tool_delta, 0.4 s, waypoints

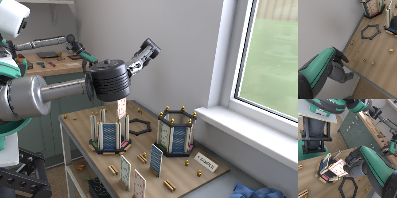R -99 352 913, -5 100 -2, -96 -4 27, 0, tips 16 42 123, 21 56 124, 5 54 124, -10 40 66, -22 39 59. L -318 400 1304, -1 100 0, -100 -1 0, 20, tips 15 -22 124, 15 -72 125, 6 -43 74, -9 -40 66, -22 -39 59. Base. Camera 637, 2 38 92, 100 -4 0

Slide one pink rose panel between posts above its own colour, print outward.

R499491569494499500500t501511496i500494498m500496498r500500500l500500500 L500500500500500500499t500499500i500500500m500500500r500500500l500500500 B500500500
